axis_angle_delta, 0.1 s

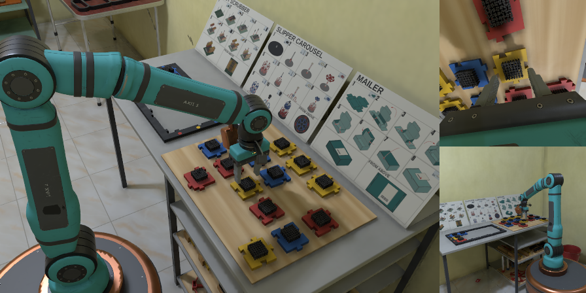R 562 -213 67, 0 1 -100, -99 17 0, 58. Camera -84 -807 893, 52 58 -63, 76 -66 2

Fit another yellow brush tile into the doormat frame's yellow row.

position: -0.1 -0.4 -0.1; rotation: -0.98 0.20 -0.09 0.4
